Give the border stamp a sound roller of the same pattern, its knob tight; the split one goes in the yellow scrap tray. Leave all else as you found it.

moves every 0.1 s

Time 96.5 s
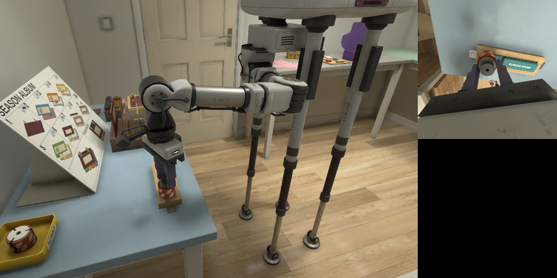C530 R471604371500600500434500575037e551559409

R500500500500443500500
R500500500501443500500
R500500500501443500500
R500500500500443499500
R500500500500443499500e499499500
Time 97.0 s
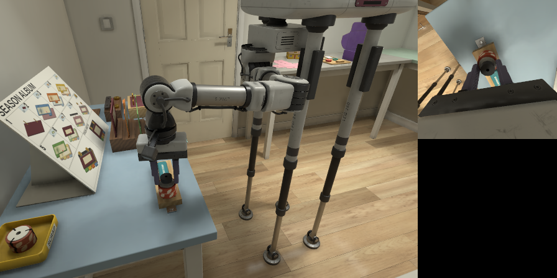C530 R471604371500600500403500477037e552558409

R499500500500443500500
R500500500500443500500
R500499500500444500500
R500500501501444500500
R500501500501450500500e500500500
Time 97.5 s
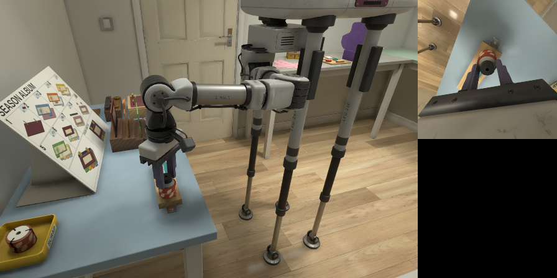C530 R471604371499600500463500407037e552557410

R500500500500469499500
R500500500500488499500
hold
hold
R500500500500500500463
hold
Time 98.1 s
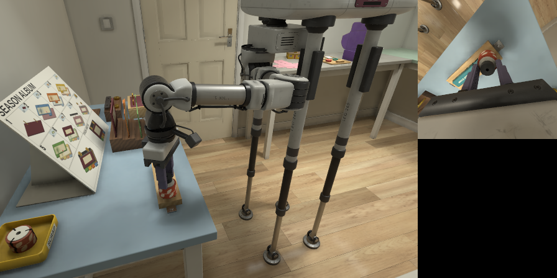C530 R471604371500600500481500402037e552557410

hold
hold
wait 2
R500500500500501500500
R500500500500516501500
R500500500500537501500
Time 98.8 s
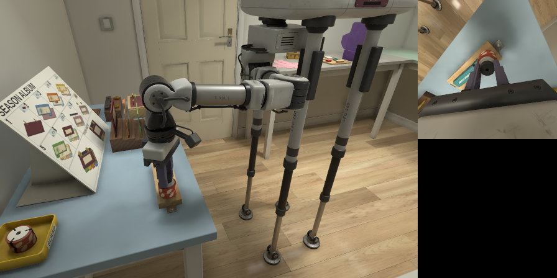C530 R471604371500600500475500403029e552557410

R500500500500552500500
R500500500500556500500
R500500500500556501500
R500500500500557501500
R500500500500557501500
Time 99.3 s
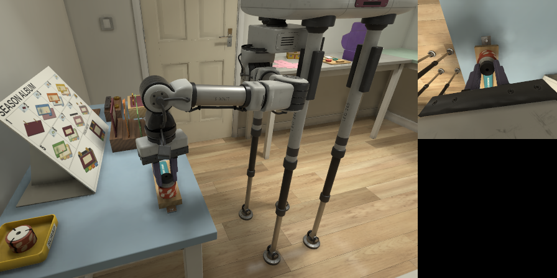C530 R471604371500600501407500462029e551558410

R500500500499557501500
R500500500500557501500
R499500500500557501500
R499500500500557501500
R499500500500557501500
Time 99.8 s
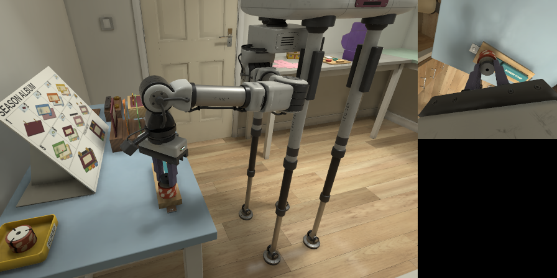C530 R471604371500600500417500556029e551559409

R499500500500557501500
R499500500500557501500
R499500500500557501500e501506500
R500500500500557501500
R500500500500557501500
